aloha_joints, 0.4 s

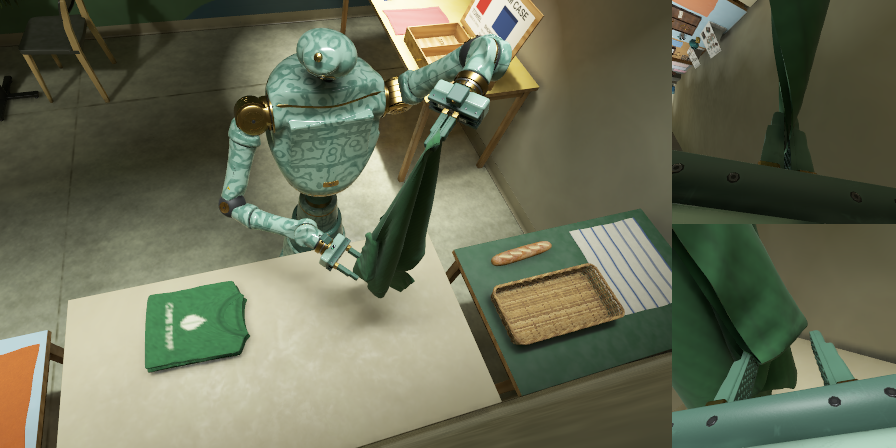R joints 25 26 -48 107 14 -25 -147, 508 -7 1188, 74 66 -10, 67 -74 2, 55. L joints 153 28 -115 69 -47 62 143, 495 76 1730, 57 -70 -43, 81 58 12, 3. Torso joints 542. Base. Camera 945 -298 2293, -47 20 -86, 27 96 8
[2.662, 0.495, -1.999, 1.201, -0.819, 1.082, 2.495, 0.02, 0.444, 0.455, -0.836, 1.874, 0.245, -0.434, -2.562, 0.50, 0.542, 0.000, 0.000, 0.000]

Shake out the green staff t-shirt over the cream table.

[2.663, 0.496, -1.999, 1.204, -0.819, 1.080, 2.497, 0.03, 0.469, 0.451, -0.830, 1.898, 0.289, -0.485, -2.563, 0.50, 0.542, 0.000, 0.000, 0.000]
